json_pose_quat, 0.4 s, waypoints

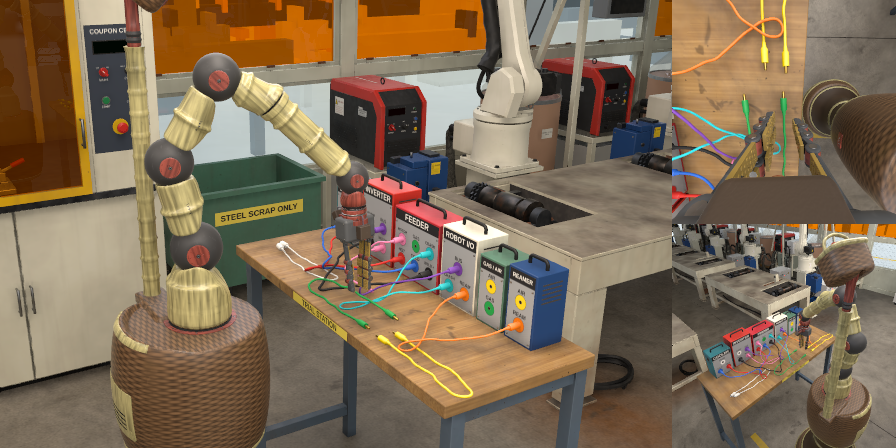R 413 -138 121, 3 -7 -100, -100 -6 -3, 27. Base. Camera -619 -1742 958, 49 81 -34, 86 -51 1
{"arm": {"position": [0.413, -0.138, 0.121], "rotation": [0.015, 0.729, -0.684, 0.036], "gripper": 0.027}, "base": [0.000, 0.000, 0.000]}

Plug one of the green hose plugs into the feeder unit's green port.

{"arm": {"position": [0.417, -0.144, 0.019], "rotation": [0.017, 0.726, -0.687, 0.031]}}
